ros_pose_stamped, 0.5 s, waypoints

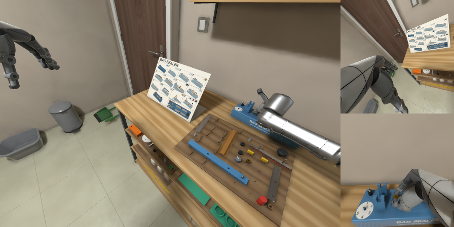R 758 -455 86, 48 21 -85, 44 -90 3, 3, tips 16 37 134, 18 65 135, 7 48 69, -11 45 61. L 472 398 414, 0 0 -100, -100 0 0, 104, tips 9 10 133, 25 -112 135, 6 -113 135, -11 -113 131. Base. Camera 138 4 569, 76 5 -65, 6 -100 0
right_pose: {position: {x: 0.7581, y: -0.4546, z: 0.0857}, orientation: {x: -0.936, y: -0.222, z: -0.270, w: 0.048}}
right_gripper: {position: 0.0031}
right_thumb: {thumb_x: 0.0164, thumb_y: 0.0373, thumb_z: 0.1341}
right_index: {index_x: 0.0176, index_y: 0.0653, index_z: 0.1352}
right_middle: {middle_x: 0.0072, middle_y: 0.0478, middle_z: 0.0689}
right_ring: {ring_x: -0.0107, ring_y: 0.0452, ring_z: 0.0611}
left_pose: {position: {x: 0.4716, y: 0.3983, z: 0.4143}, orientation: {x: 0.707, y: -0.707, z: -0.001, w: 0.000}}
left_gripper: {position: 0.1037}
left_thumb: {thumb_x: 0.0088, thumb_y: 0.0100, thumb_z: 0.1331}
left_index: {index_x: 0.0249, index_y: -0.1124, index_z: 0.1349}
left_middle: {middle_x: 0.0065, middle_y: -0.1126, middle_z: 0.1353}
left_ring: {ring_x: -0.0113, ring_y: -0.1133, ring_z: 0.1313}
base: {forward: 0.0000, left: 0.0000, turn_left: 0.000}

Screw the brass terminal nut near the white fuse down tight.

right_pose: {position: {x: 0.7589, y: -0.4516, z: 0.0857}, orientation: {x: -0.957, y: 0.104, z: -0.268, w: -0.048}}
right_gripper: {position: 0.0000}
right_thumb: {thumb_x: 0.0179, thumb_y: 0.0489, thumb_z: 0.1304}
right_index: {index_x: 0.0189, index_y: 0.0549, index_z: 0.1320}
right_middle: {middle_x: 0.0072, middle_y: 0.0485, middle_z: 0.0683}
right_ring: {ring_x: -0.0106, ring_y: 0.0457, ring_z: 0.0607}
left_pose: {position: {x: 0.4731, y: 0.4000, z: 0.4133}, orientation: {x: 0.707, y: -0.707, z: 0.000, w: 0.000}}
base: {forward: -0.0001, left: 0.0000, turn_left: -0.001}
